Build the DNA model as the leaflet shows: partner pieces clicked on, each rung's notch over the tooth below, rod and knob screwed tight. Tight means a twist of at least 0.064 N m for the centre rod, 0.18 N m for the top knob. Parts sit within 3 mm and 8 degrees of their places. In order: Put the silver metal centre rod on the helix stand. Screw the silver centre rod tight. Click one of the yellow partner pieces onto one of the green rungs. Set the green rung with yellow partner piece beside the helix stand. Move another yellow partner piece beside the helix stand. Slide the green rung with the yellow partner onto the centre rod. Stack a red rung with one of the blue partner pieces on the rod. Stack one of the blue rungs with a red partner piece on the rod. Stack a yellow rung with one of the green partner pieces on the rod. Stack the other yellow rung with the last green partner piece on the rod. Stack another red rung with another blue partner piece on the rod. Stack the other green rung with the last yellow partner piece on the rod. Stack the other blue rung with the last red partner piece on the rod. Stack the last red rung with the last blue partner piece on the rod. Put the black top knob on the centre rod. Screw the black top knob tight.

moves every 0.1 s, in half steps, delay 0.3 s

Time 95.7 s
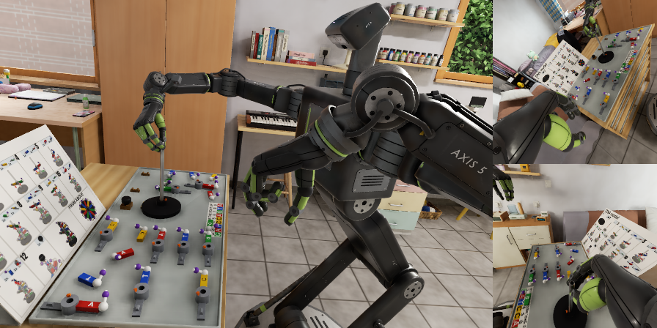C522 R448579472549584475454500411001t512540621i525554626m506557626r490542556l478542551e491539555 L520557355499600500589501454031t515476625i524430626m506430625r490460566l479461559e606541327

Rt512528486i495477488
hold
Rt510523490i496481491m499482489
R501500502498498500500t503510497i498493497m500493497
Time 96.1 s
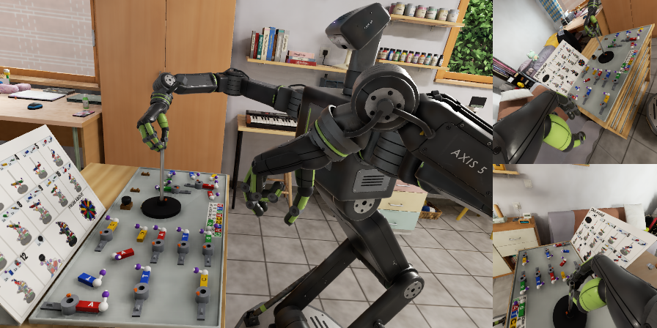C522 R448579473543584466439500421001t512539622i524555626m506556626r490543556l478542551e495538561 L520557355499600500589501454031t515476625i524430626m506430625r490460566l479461559e606541327

R501500502498494501500t499500500i501500500m500501500
R503500503t498499499i502502499m500504500
Rt498497499i501503499m500506500
Rt500484501i501515500m500518500r500499502l500499503
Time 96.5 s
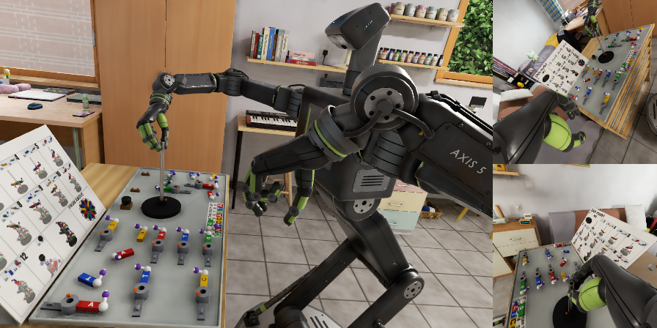C522 R447579473543584466440499420004t514537623i522557626m506555626r490543556l478542551e495539561 L519557355499600500589501454031t515476625i524430626m506430625r490460566l479461559e606541327

Rt501482502i501519499r500498506
Rt502489502i500513500m500510500r500498504l501497504
R502496500i499503500r500497504l501499505
Rr500498504
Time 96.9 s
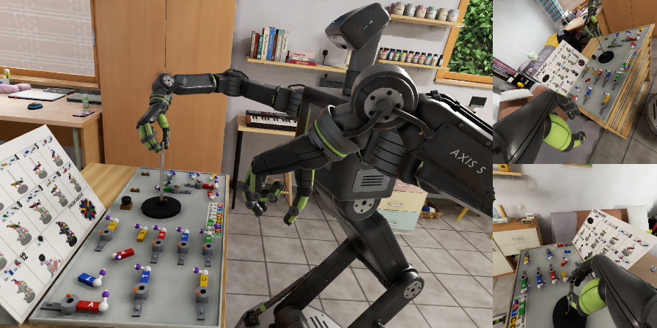C522 R448580473544584467441499419024t513528623i524567626m506568626r490542557l478541553e495539561 L519557355499600500589501454031t515476625i524430626m506430625r490460566l479461559e606541327

Rt501500500i500498500
R500498500500486500500t501501500i500498500m500499500l500500502
R499498498502460499500r500501502
R498498493502438499500
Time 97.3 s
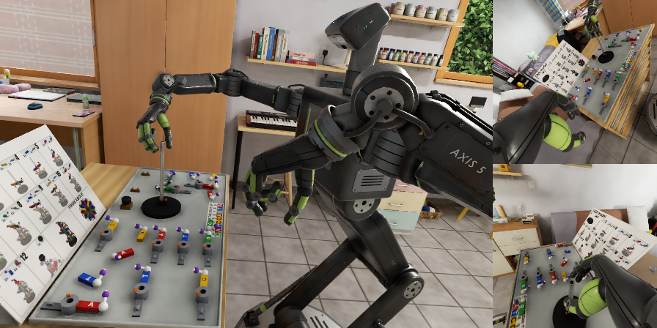C522 R448579473544584467441498419038t514521624i523574626m506573626r490539563l479540558e495539561 L519557355499600500589501454031t515476625i524430626m506430625r490460566l479461559e606541327

R498498491502426499500e440502401
R498498491502424500500e443494387
R502498492500424500500
R505496495500438500500
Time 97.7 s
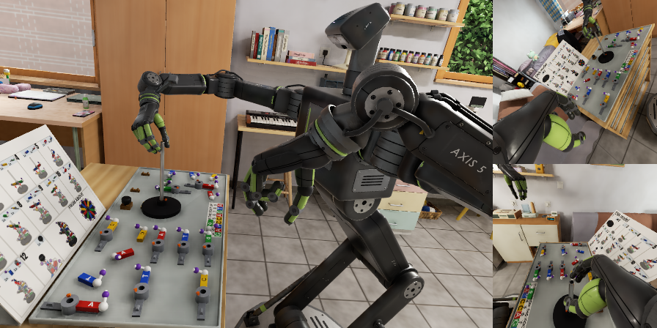C522 R447579473553584484472500404036t515522624i524572626m506573626r490540566l479539560e488540551 L519557355499600500589501454031t515476625i524430626m506430625r490460566l479461559e606541327

R504496499500468500500
hold
hold
hold
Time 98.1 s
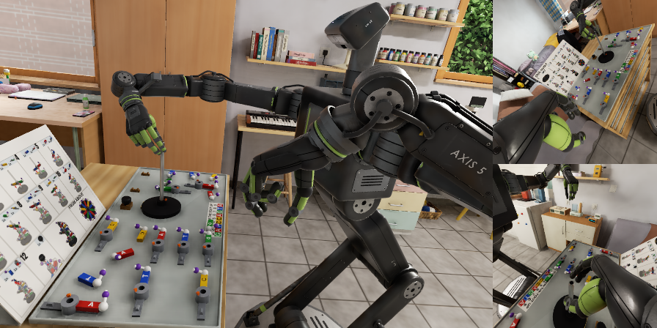C522 R447579472554584511521499402036t515522624i524572626m506572626r490540566l479539560e478540528 L519557354499600500589501454031t515476625i524430626m506430625r490460566l479461559e606541327

hold
Rt500504500i500494500m500495500
R502498500
Rt500504500i500493499m500494499
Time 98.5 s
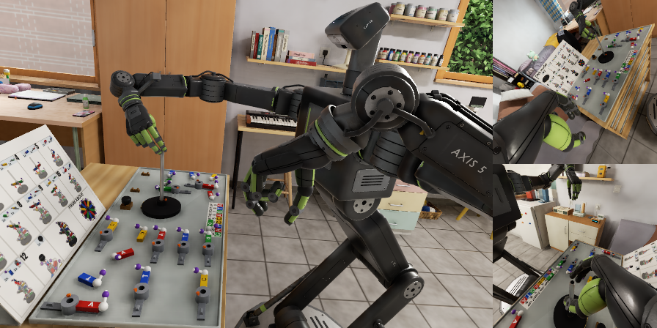C522 R447579472554584511522499402036t515522624i524572626m506572626r490540566l479539560e478540526 L520557355499600500589501454031t515476625i524430626m506430625r490460566l479461559e606541327

Rt500504500i500493499m500494499
Rt500504500i500494500m500495500
Rt500504500m500496500
Rt500504500i500496500m500496500
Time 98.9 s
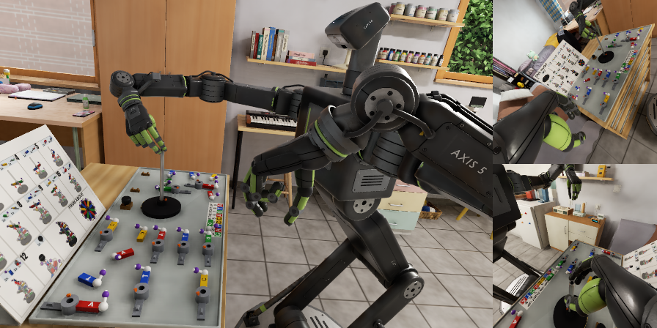C522 R447579472554584511522499402025t515526624i524565625m506567625r490540566l479539560e478540526 L520557355499600500589501454031t515476625i524430626m506430625r490460566l479461559e606541327

Rt500504500i500494500m500495500
Rt500504500
Rt500504500i500499500m500496500
Rt500504500m500495500
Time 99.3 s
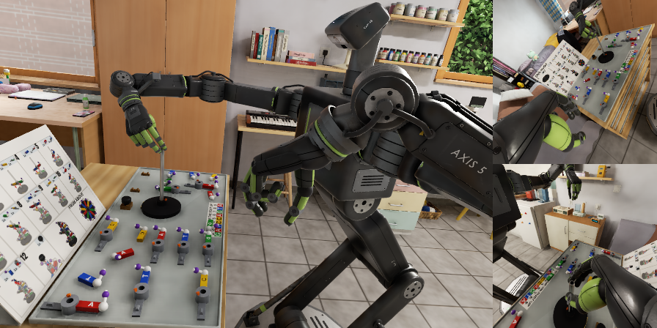C522 R447579472554584511522499402014t515531624i524559626m506561625r490540566l479539560e478540526 L520557355499600500589501454031t515476625i524430626m506430625r490460566l479461559e606541327

Rt500505500
R501500502500502500500t500503500m501500500
R501500504500514500500t501512495i499491497m500494496r500500499l500500499
R501500506500530500500t503526488i497484494m499487493r500500497l500500497
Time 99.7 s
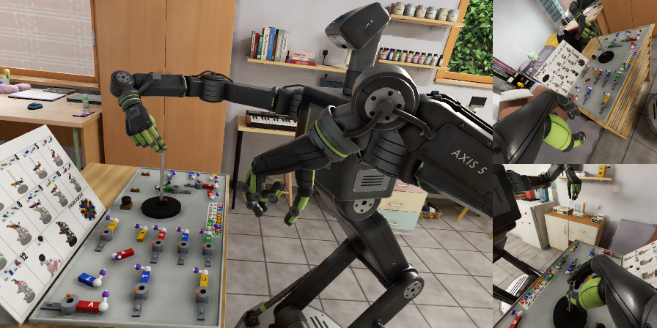C522 R447579472554584511522499402008t515535624i524558626m506557625r490540566l479539560e478540526 L520557355499600500589501454031t515476625i524430626m506430625r490460566l479461559e606541327

R502498507500536500500t505536480i496480491m498481489l501500497
R502498509500538500500t505535481r500500497
R501498506500540500500m498479488r500500497l501501498e524492560
R502498507500538500500t507530485i492488494m498479488l501500498
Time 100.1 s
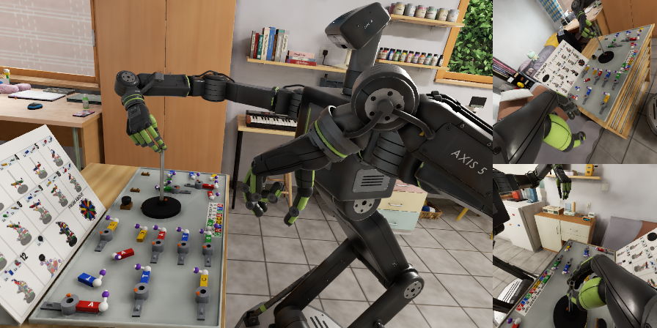C522 R447579472555583504507500400004t514537624i524556625m506556625r490540564l478539558e479540532 L520557355499600500589501454031t515476625i524430626m506430625r490460566l479461559e606541327

R503498505500538500500t509533483i491487494m497477487r500500497l500500498
R501500504500538500500t510532483i492486493m498477486l500500498
R501500506500538500500t511533483i496483492r500501497l500500498
R501502506500538500500l500501498
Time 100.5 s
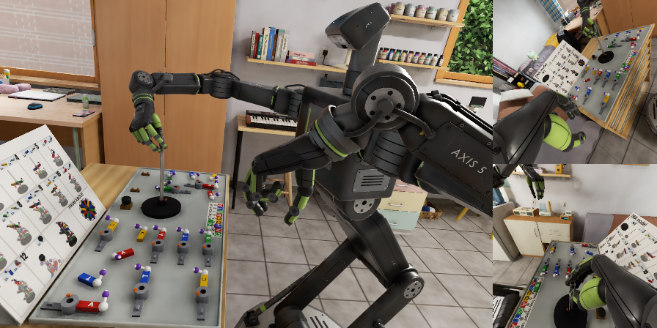C522 R448579472554583490482500402000t512540623i527552624m507558626r490540561l479540555e484540545 L520557355499600500589501454031t515476625i524430626m506430625r490460566l479461559e606541327

R501502506500538500500t511534482i500480491m499479488l500501498
R501500506500536500500r499501499
R501500506500524500500
Rt508529486i495486494m498481489r499501499l500501499
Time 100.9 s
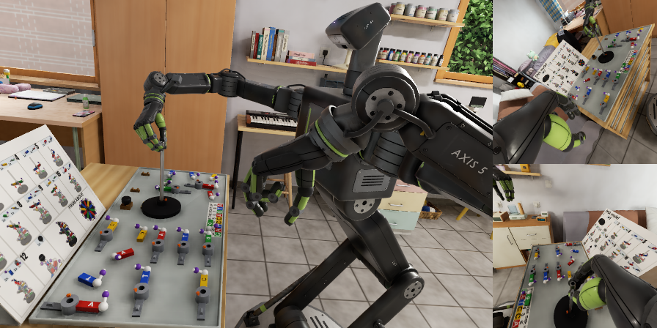C522 R448579472548583473451500413003t512538623i521556625m505556626r491541558l479540552e491539555 L520557355499600500589501454031t515476625i524430626m506430625r490460566l479461559e606541327

Rt508526488i494488494m497482489r500501499
hold
Rt507523491i497488495m499485492r500501499
R501498502498498500500t502509497i500495498m498493497r499500500
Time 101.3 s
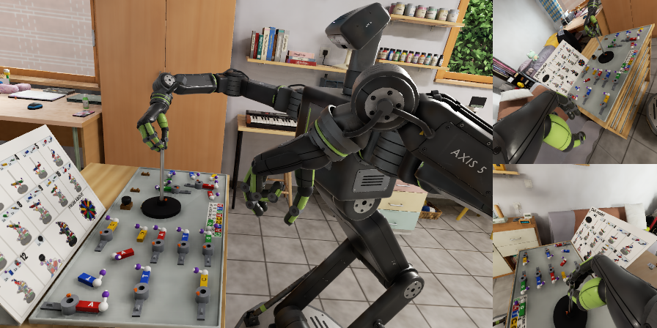C522 R448579473544583467439500421002t514538623i525554625m506557626r490542557l478542551e495539561 L520557355499600500589501454031t515476625i524430626m506430625r490460566l479461559e606541327

R501498502498494501500t499500500i501500500m498501500r500499500
Rt499498500i500502500m499503500e499494498
Rt499496500i500504500m499505500
Rt500485500i500514500m499516500r500500503l501498502
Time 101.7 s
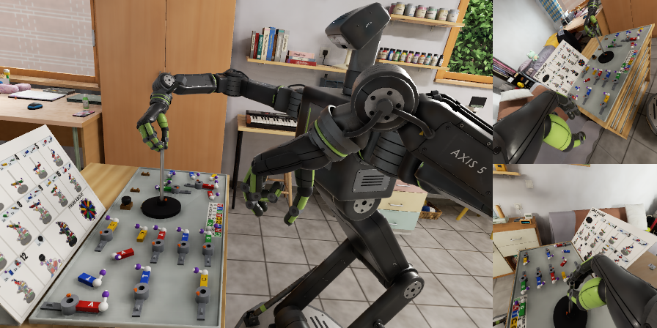C522 R448579473544583466440499420004t515537624i525556626m507557626r490542556l478542551e495539561 L520557355499600500589501454031t515476625i524430626m506430625r490460566l479461559e606541327

Rt501485500i501518499m500515500r500499504l501497503
Rt501489500i499512499m500510499r500499507l500499504
Ri498504500l500499503
Rr500499503
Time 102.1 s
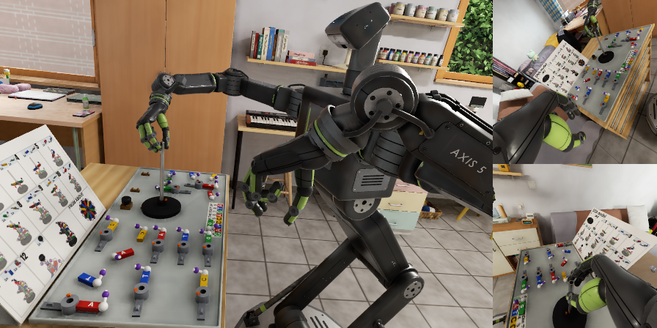C522 R448579473544584467441499419024t514528624i525566626m506567626r490541558l479541552e495538560 L519557355499600500589501454031t515476625i524430626m506430625r490460566l479461559e606540327

Rr500500502l500500502
R500498500500486500500t500503500r500500503l501500504
R499498496502460499500t501508499i500497499m500498499r500501501l501500502
R498500493504438499500t500502500i500498500m500499500r500500501l500500502
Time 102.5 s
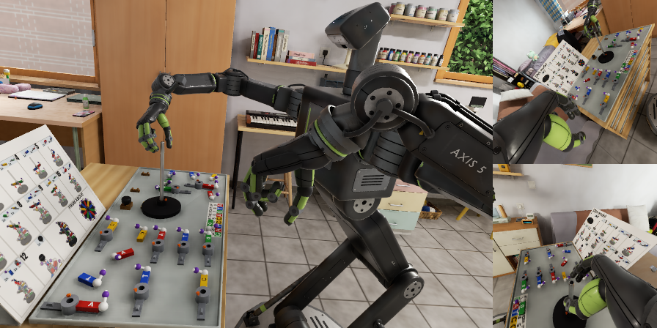C522 R448579473544583467441499419038t515520624i524574626m506573625r490540563l478539556e495538560 L519557355499600500589501454031t515476625i524430626m506430625r490460566l479461559e606540327

R498498491502428500500t501506499i500495499m500496500r500500499l500500499
R500498492500424500500t500496501i500501500m501500501r500500501l500500501e445500390
R501498494500424500500i500501500
R503494495500438500500
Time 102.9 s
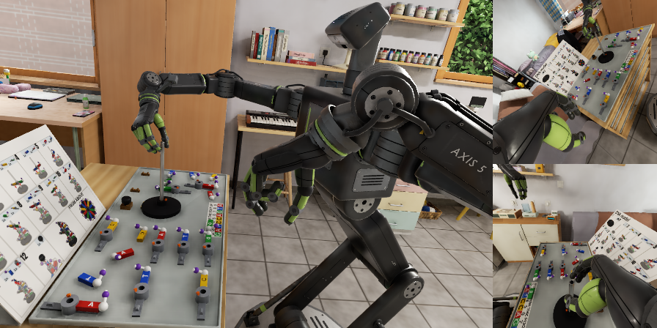C522 R447580472553584485472500404032t515525624i523571625m506572624r490540565l479539559e488540551 L519557355499600500589501454031t515476625i524430626m506430625r490460566l479461559e606540327

R504496499500468500500
hold
R501498504
hold
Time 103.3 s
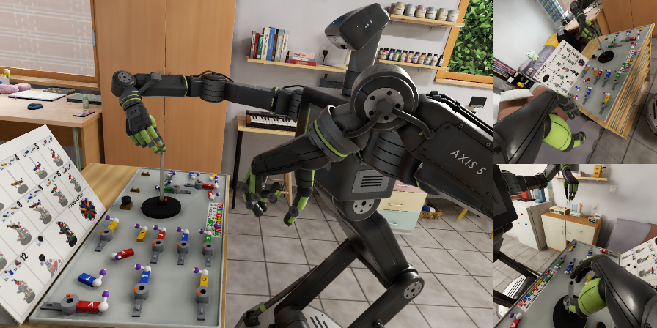C522 R447579471554584511521499402035t515522624i523572625m507572625r490540566l479539559e478540528 L519557355499600500589501454031t515476625i524430626m506430625r490460566l479461559e606541327

hold
Rt500506500i500496500m500495500
hold
Rt500506500i500496500m500495500
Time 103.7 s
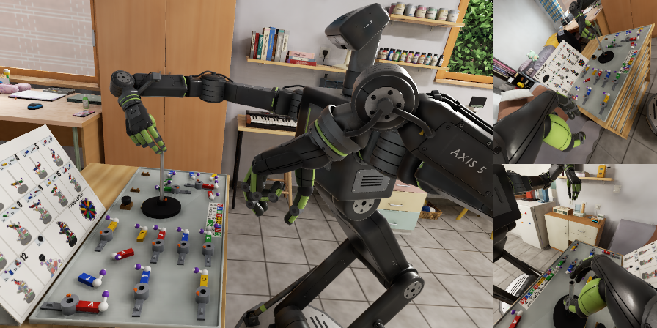C522 R447579472554584511522499402035t515522625i523572625m507572625r490540566l479539559e478540526 L520557355499600500589501454031t515476625i524430626m506430625r490460566l479461559e606541327

Rt500505500i500496500m500495500
Rt500504500i500496500m500495500
Rt500504500i500496500m500495500
Rt500505500i500496500m500495500
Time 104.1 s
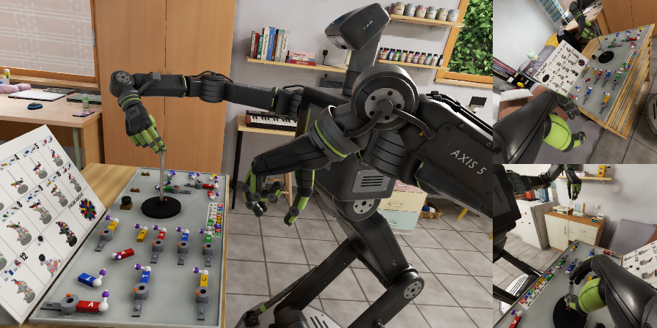C522 R447579472554584511522499402024t515528625i523567625m507567625r490540566l479539559e478540526 L520557355499600500589501454031t515476625i524430626m506430625r490460566l479461559e606541327

Rt499505500i500496500m500495500
Rt499505500i500496500m500495500
Rt500505500i500495500m500495500
Rt500501500i500495500m500494500
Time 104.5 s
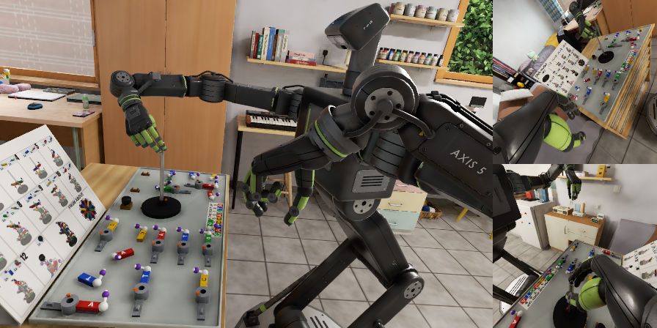C522 R447579472554584511522499402013t516533625i524562625m507560625r490540566l479539559e478540526 L520557355499600500589501454031t515476625i524430626m506430625r490460566l479461559e606541327

Rt500502499i500499500m499499499
Rt501515494i499495497m499493496r500500499l500500499
Rt503530487i498488495m499488493r500500497l500500497
Rt506539479i497482492m499481489l501500497
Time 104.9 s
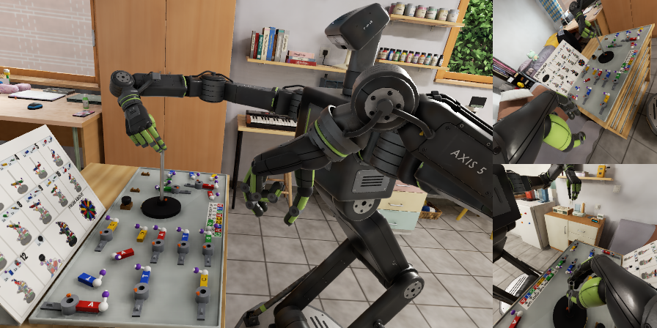C522 R447579472554584511522499402007t515535625i524558626m507556626r490540566l479539559e478540526 L520557355499600500589501454031t515476625i524430626m506430625r490460566l479461559e606541327

Rt506537480r500500497
R501500502502508500500t506534482i496485493r500500497l501501498
R501500504502522500500t507532484i495487494r500500497l501501498
R501500504500534500500t508535481i494485493m501480488r500500497l500500498
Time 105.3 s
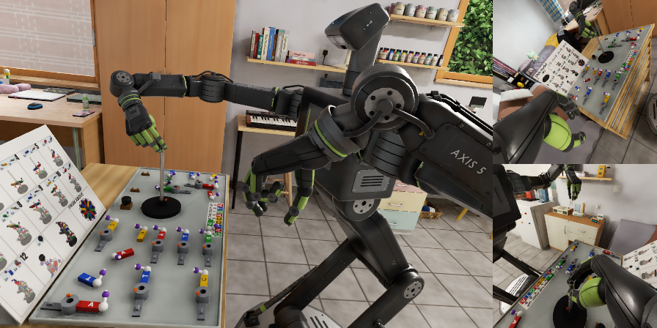C522 R447579472554584511522499402002t513539624i526556625m505557626r490540563l479539557e478540526 L520557355499600500589501454031t515476625i524430626m506430625r490460566l479461559e606541327

R502500507500538500500t509535481i495484492r500500497l500500498
R502500507500538500500i496483492l500500498e521496559
R503500505500538500500t509534482r500501497l500501498
R503498505500538500500
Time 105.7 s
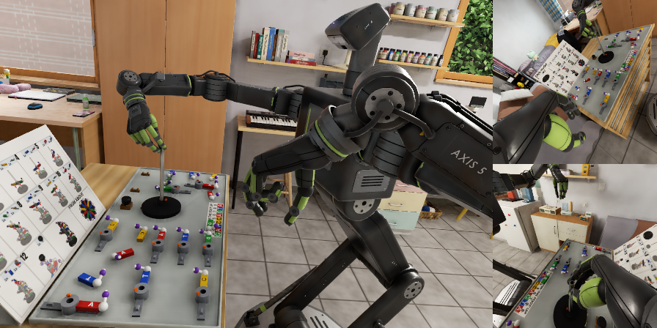C522 R447579472555584502503500400002t512540623i524557625m504557626r490540560l479540554e480540533 L520557355499600500589501454031t515476625i524430626m506430625r490460566l479461559e606541327

R505498505498538500500
R505498503498538500500i495481491m499478487r499501499l500501499
R505498503500538498500e528492544
R505498503500538498500
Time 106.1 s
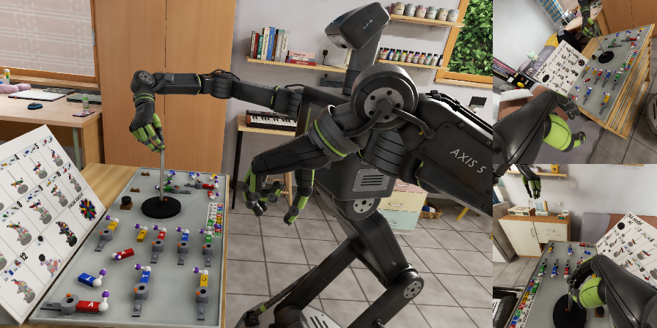C522 R447579473553584486475500403002t513540623i525557625m506557626r490541557l479541552e485540546 L519557355499600500589501454031t515476625i524430626m506430625r490460566l479461559e606540327

R505498503500538500500t510533482m498477486r500502499
R503498503500530500500
R502498500498516500500
R500498498498504500500t513532483i491484492m497476485
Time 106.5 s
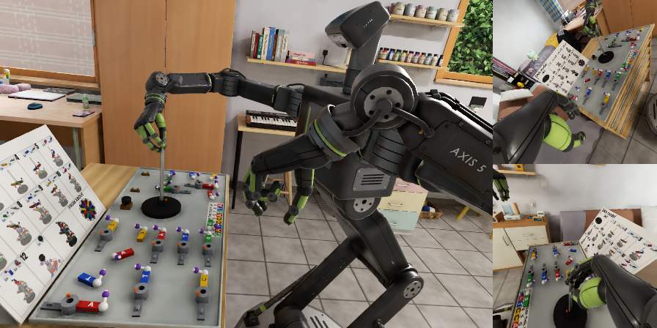C522 R448579473547584472448500415000t511541623i529553624m506558627r490542556l478542551e492539557 L519557355499600500589501454031t515476625i524430626m506430625r490460566l479461559e606540327

R500498498
Rt514532482i491482490m497476484
R502500500500498500500t509519492i496489495m499486492
R502500500498496501500t501502500i501497499m500499500
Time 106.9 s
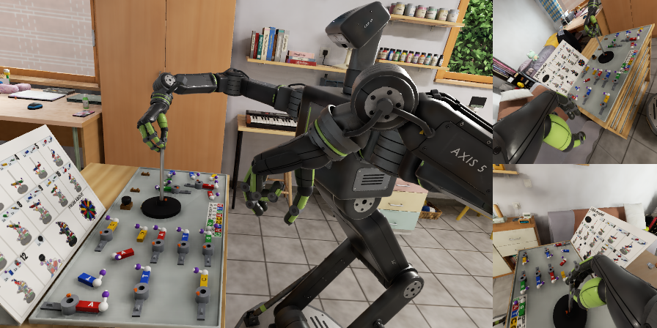C522 R448579473543584466439500421000t511542623i527555625m507558627r490543556l478542551e495539561 L520557355499600500589501454031t515476625i524430626m506430625r490460566l479461559e606540327

R500500500498494501500t500498500i501501499m500502500
Rt500497500i502502499m500504500
Rt501491500i501508499m500510499r500499502l500499501
Rt503480500i501518500m499516499r500498504l500499503
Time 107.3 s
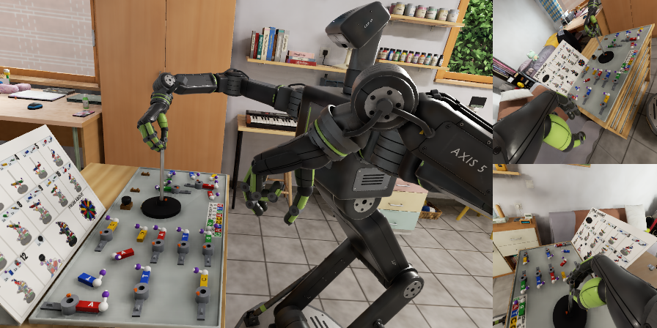C522 R448579473543584466440499420002t511540623i527557625m507558627r490543556l478542551e495539561 L520557355499600500589501454031t515476625i524430626m506430625r490460566l479461559e606540327

Rt504480501i498515501m499512499r500497505l500499503
Rt503489501i498508501m499506500r500499506l501499505
Rt502498501i496501501
R502498500500486500500t501502501i497498501m500498500r500500504l500500503
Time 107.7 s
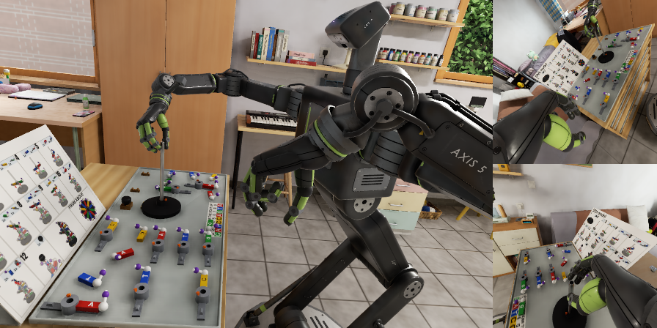C522 R448580473544584467441499419029t512526623i528570624m507571626r490541559l478540553e495539561 L519557355499600500589501454031t515476625i524430626m506430625r490460566l479461559e606540327

R499498498502460499500t500502500i498498500l500500502e463498452
R496498493502438499500r500500502l500500502
R498496491502428500500t500501500r500500501
R500498492502424500500
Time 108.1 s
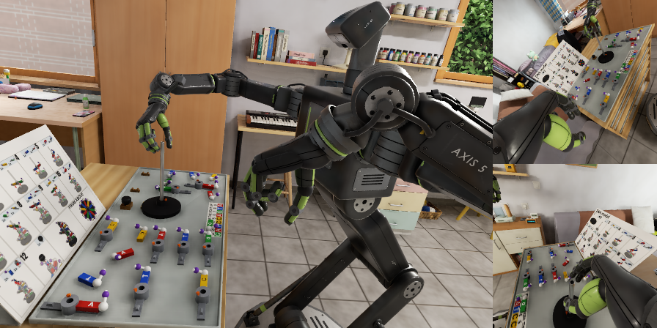C522 R448580473547584471448499414038t515520625i524573626m506573626r490540564l478540557e494539559 L520557355499600500589501454031t515476625i524430626m506430625r490460566l479461559e606540327

R501498494500424500500l501499501
R503496495500438498500e469496393
R504498499502468500500
hold
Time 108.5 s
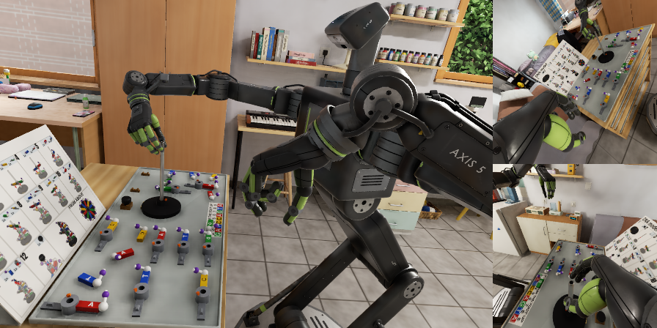C522 R447580472555584500501500400035t515522625i524572625m506572626r490540566l478540559e482540540 L519557355499600500589501454031t515476625i524430626m506430625r490460566l479461559e606540327

R501498504500500500500
hold
hold
Rt500506500i500495500m500494500
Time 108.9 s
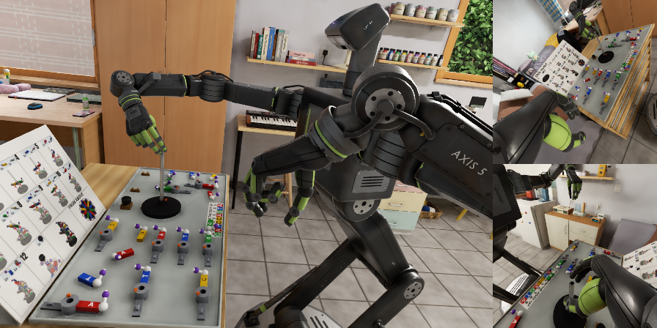C522 R447579472553584512522500402035t515522625i524572625m506572626r490540566l479539560e478540526 L520557355499600500589501454031t515476625i524430626m506430625r490460566l479461559e606541327

hold
R503498503t500506500i500495500m500494500
Rt500505500i500495500m500494500
Rt500505500i500495500m500494500
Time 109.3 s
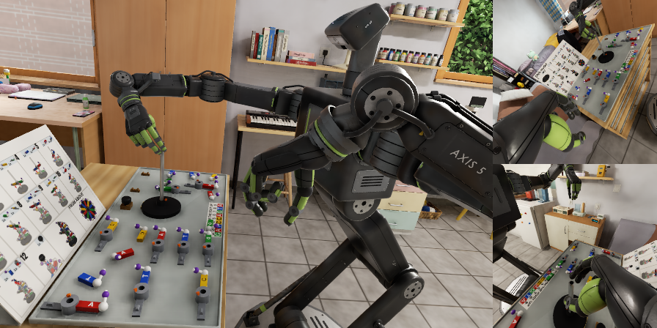C522 R447579472554584511522499402030t515525625i524569625m506569626r490540566l479539560e478540526 L519557355499600500589501454031t515476625i524430626m506430625r490460566l479461559e606541327

Rt500505500i500495500m500494500
Rt500505500i500495500m500494500
Rt500505500i500495500m500494500
Rt500505500i500495500m500494500
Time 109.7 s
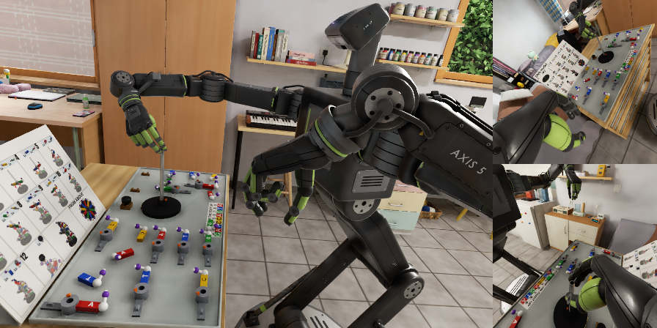C522 R447579472554584511522500402016t515531625i524563625m506562626r490540566l479539560e478540526 L520557355499600500589501454031t515476625i524430626m506430625r490460566l479461559e606541327

Rt500505500i500495500m500499499
Rt500506498i499497499m500496498
Rt502521491i498491496m499489494r500500498l500501498
Rt503528486i497487494m499485492r500500497l500500497
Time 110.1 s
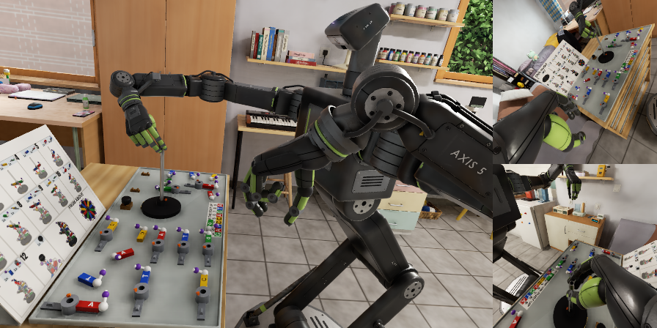C522 R447579472554584511521499402007t515535625i524558626m506556627r490540566l479539560e478540526 L520557355499600500589501454031t515476625i524430626m506430625r490460566l479461559e606541327

Rt503527487
R501498502500506500500t504527488m499484492r500500497l501500497
R501498504500522500500t505526489r500500497
R501498506500534500500m497483491l501501498
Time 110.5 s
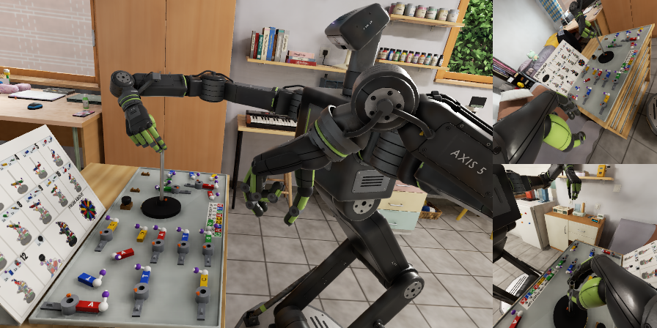C522 R447579472554584511521499402004t514538624i524556625m507557626r490540564l479539557e478540526 L520557355499600500589501454031t515476625i524430626m506430625r490460566l479461559e606541327

R502498509500538500500r500500497l500500498
R504498507500538500500t506530486i497486494m495481490l500500498
R504498507500538500500t507533483i496484493m494479488r500501497l500500498
R502498507500538500500t508536481i496483492m496477487l500501498
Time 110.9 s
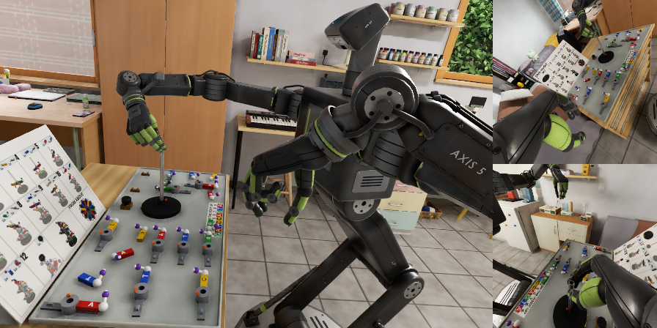C522 R447580472555584504507500400004t514538624i524556625m510557626r490540561l479539555e480540533 L519557355499600500589501454031t515476625i524430626m506430625r490460566l479461559e606541327

R501500506500538500500t508532483i496485493m499479488e530490553
R503498505498538500500t509535481i496483492m498477487r499501499l500501499
R503500505500538500500r499501499l500501499
R503500505500538500500
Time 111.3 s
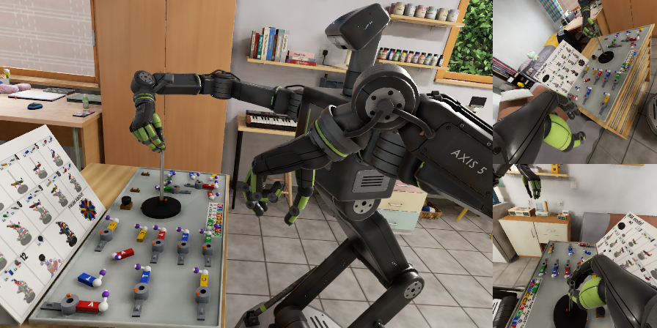C522 R448579472553584486475500403002t513539624i525556625m506557626r490541558l479540552e485540546 L520557355499600500589501454031t515476625i524430626m506430625r490460566l479461559e606541327

R503498505500538500500t510535481m498477486r500501499
R503498505500530500500
R501498502500516500500t510533483i494486494m498478487r500501499l500501500
Rt509526488i494489495m498481489r500501499
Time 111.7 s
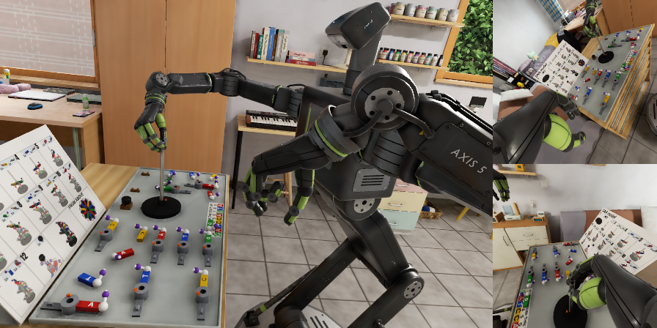C522 R448579473547584471448500415002t513539623i527554625m506557626r490542557l478541551e492539557 L520557355499600500589501454031t515476625i524430626m506430625r490460566l479461559e606540327

Rt509527488i495488495
Rt509530485i496485493m498479488
R502498500498498500500t505518493i498491496m499488494
R502498500498494501500t500502500i499499500m500499500
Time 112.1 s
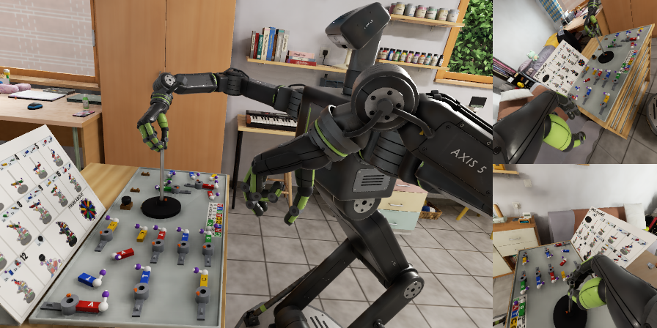C522 R448579473543584467439500421003t514539624i524556625m507557626r490543556l478542551e495538561 L520557355499600500589501454031t515476625i524430626m506430625r490460566l479461559e606540327

R501498502498494501500t499498500i499502500m500502500
Rt500497500i500504500m500505500
Rt500492499i500508499m500510499r500499502l500499501
Rt501482499i501517499m500517499r500498504l500499502
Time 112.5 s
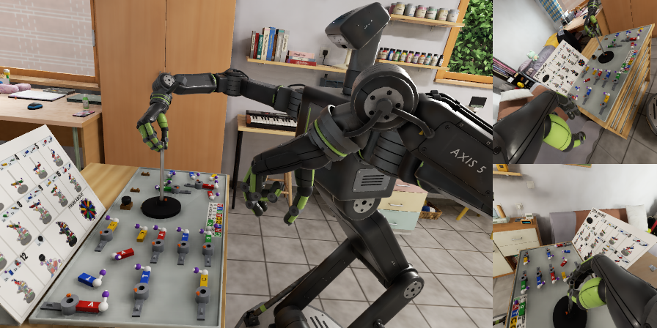C522 R448579473544584467441499419005t514537624i525557626m507557626r490543556l478542551e495539561 L519557355499600500589501454031t515476625i524430626m506430625r490460566l479461559e606540327

R502498500t501486500i499513500m500512499l501498505
Ri499507501m500506500r500499506l501499503
Rr500499505l501498505
Rt500507500i499495500m500495500r500499506l501499505
